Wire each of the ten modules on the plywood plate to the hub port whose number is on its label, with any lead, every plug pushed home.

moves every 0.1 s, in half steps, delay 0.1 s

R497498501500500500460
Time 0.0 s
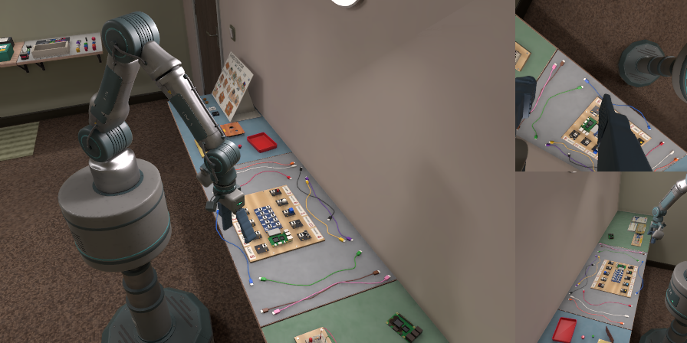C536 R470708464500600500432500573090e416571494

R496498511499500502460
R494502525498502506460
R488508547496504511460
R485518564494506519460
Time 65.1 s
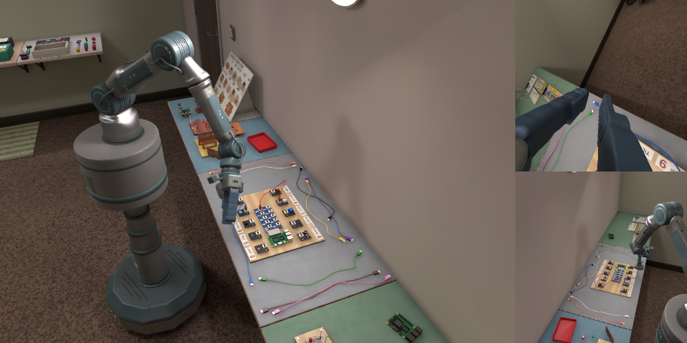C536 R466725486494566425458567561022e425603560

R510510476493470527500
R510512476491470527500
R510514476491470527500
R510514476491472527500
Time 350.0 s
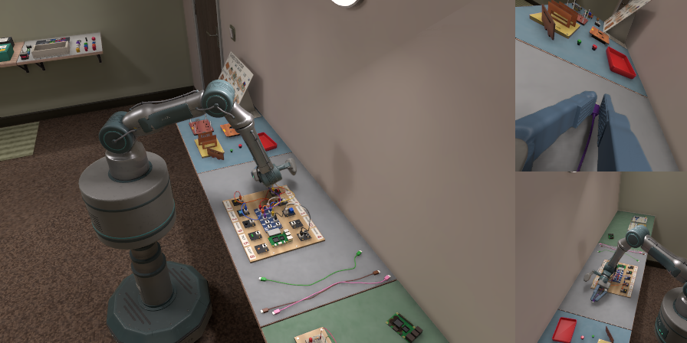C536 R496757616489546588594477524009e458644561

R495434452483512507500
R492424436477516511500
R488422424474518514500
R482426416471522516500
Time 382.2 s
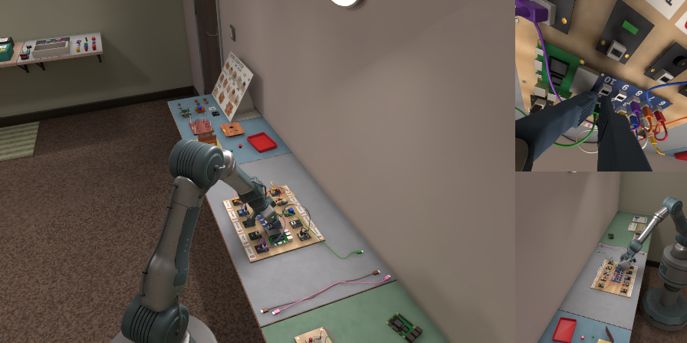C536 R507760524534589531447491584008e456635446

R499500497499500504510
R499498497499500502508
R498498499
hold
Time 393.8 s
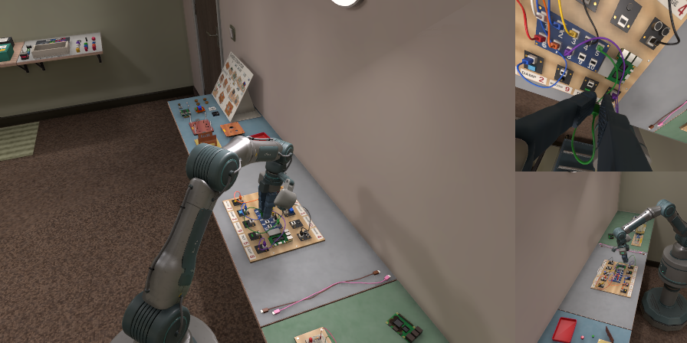C536 R497741511479595477552491415009e465641449

R484558503496500518500
R492540499499500510500
R496526499500500506500
R499512497
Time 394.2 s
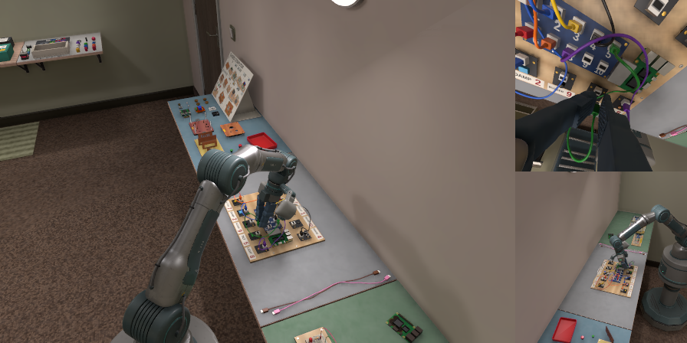C536 R493753512468591475553495415009e469650456

hold
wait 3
R501498496
hold
R501498496
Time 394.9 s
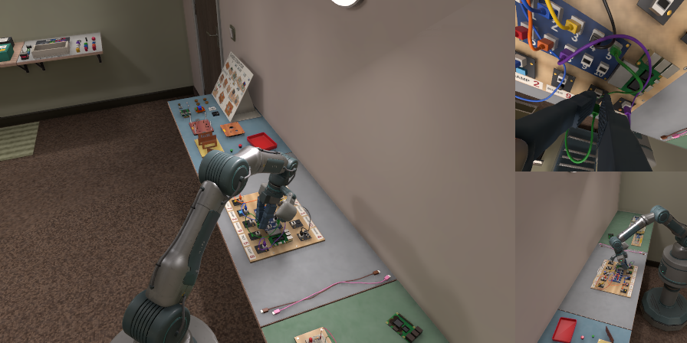C536 R493754512467591475553496415009e470651457

hold
hold
R497508497
R495516496499502502500
R495520496
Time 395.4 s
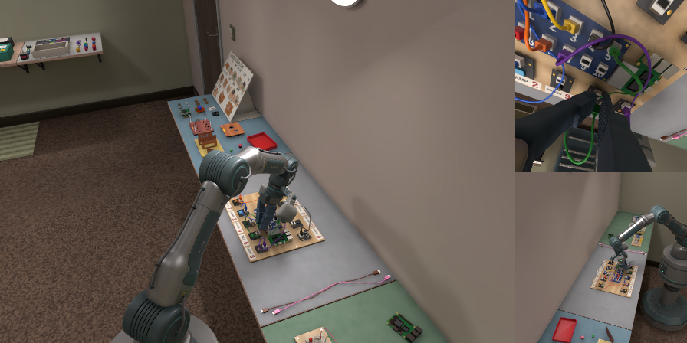C536 R493755512467591475553496415009e470651457

R499514497
R499510497
R499508497
R501506498
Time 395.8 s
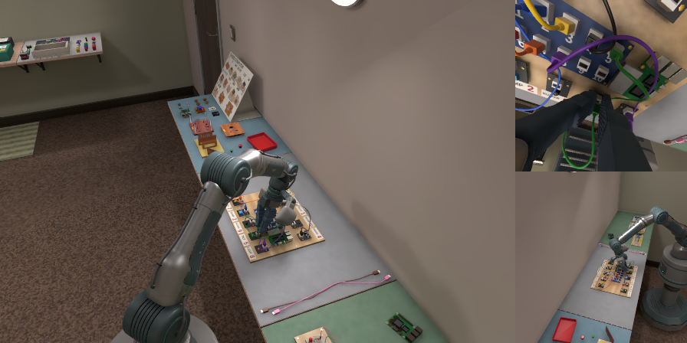C536 R493758512466591474553496415009e471653458

R500504500
R499502496
R498504493500500500495
R498506493
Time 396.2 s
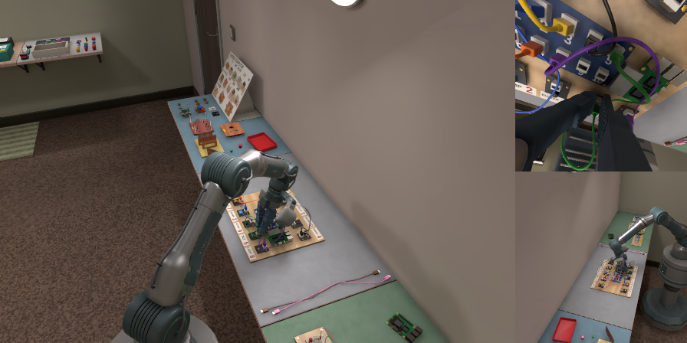C536 R493759512466591475553496415009e471653458

R496510494
R495516496494500498500
R495520496491500495500
R493522496
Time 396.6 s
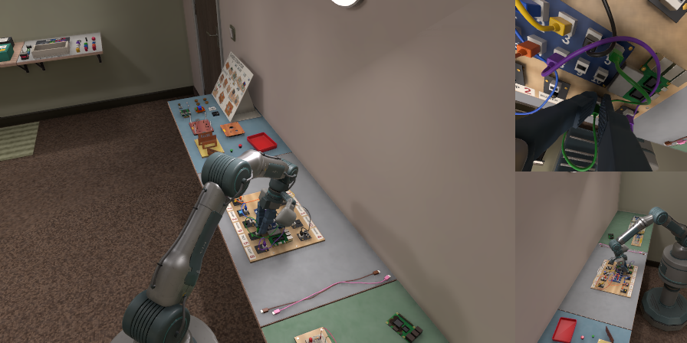C536 R493760512466590473552494415008e472654459

R493520496
R493518496
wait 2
R497508497
R499500496500500500510
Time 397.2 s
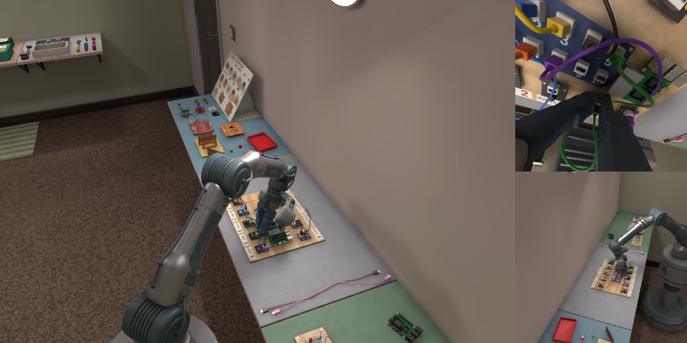C536 R493760512468590471552492415008e471655460

R501498496500500500508
R500498494
hold
R499496496
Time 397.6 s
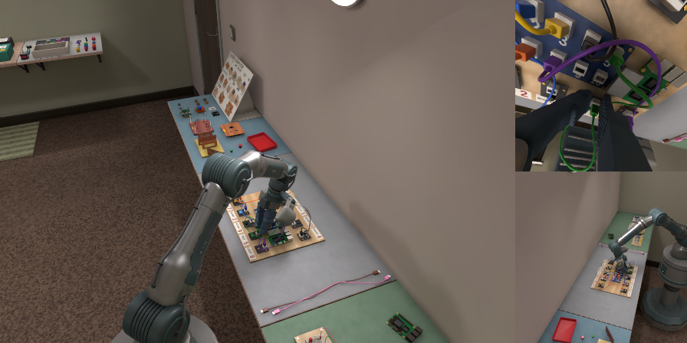C536 R493761511467590471552492415017e471655460

R503490499
R506478500
R512462502
R516448501500500500505
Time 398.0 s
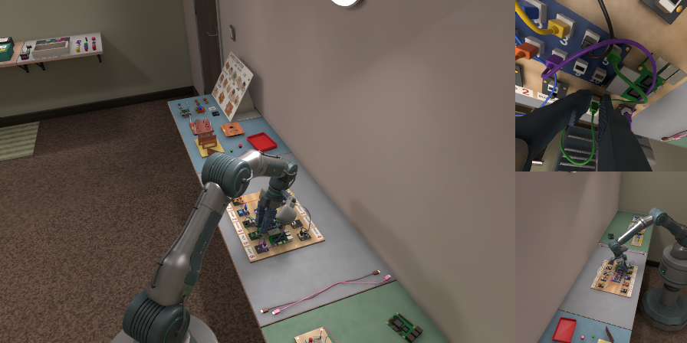C536 R494758511468590471552491415017e471655459

R512432496
R503422484
R490412461
R479416438498502499500
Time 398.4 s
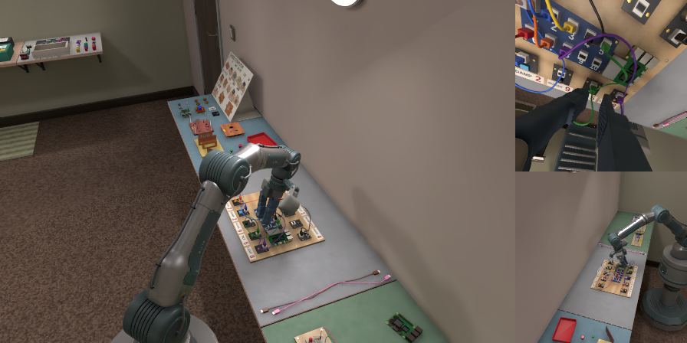C536 R496745510468590471552491415022e470650456

R471430423491508495500
R470450420484518492500
R474468428476524490500
R478478434472528490500
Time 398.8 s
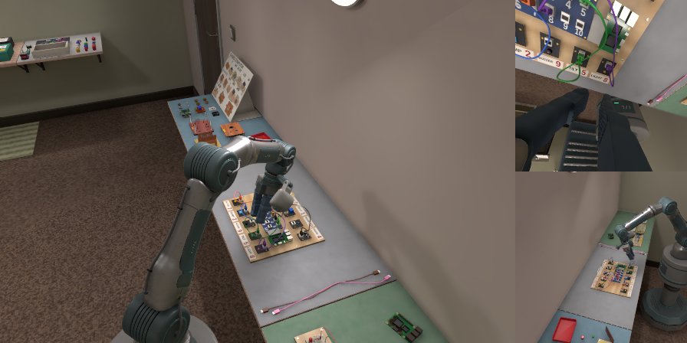C536 R490732496469589468545484412022e464637445

R482484441472528489500
R484486442472530489500
R487488445472528489500
R488492447472528489500
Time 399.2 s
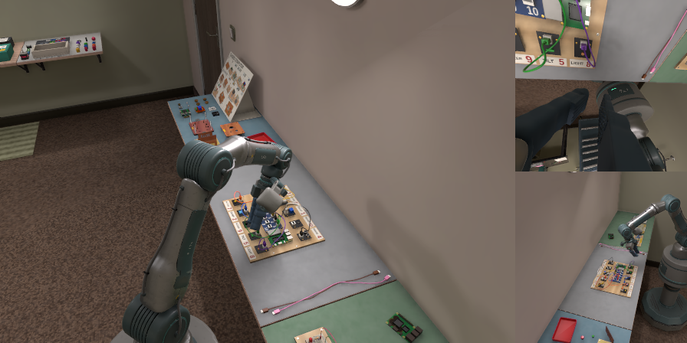C536 R487730484468585458524464410022e461633440

R491496451472528489500
R493496451472530489500
R495498452474528489500
R496500454474528489500
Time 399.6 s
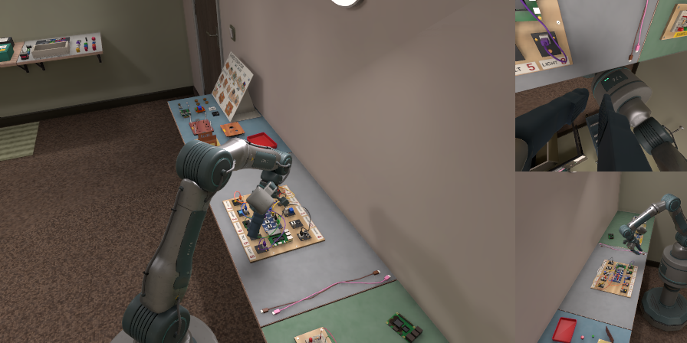C536 R486729475465579449503446416022e461632439

R498502455474528489500
R500504456472528489500
R501504458472528489500
R503504459474528489500
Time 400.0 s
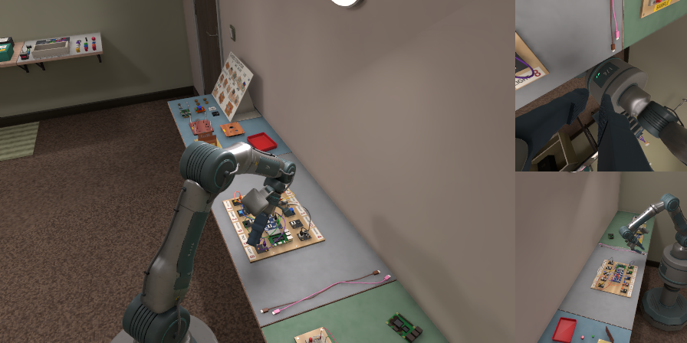C536 R485730466461572442483433428022e463633438

R505506461474530489500
R506506462474530489500
R508508465472528489500
R508510465473528487500
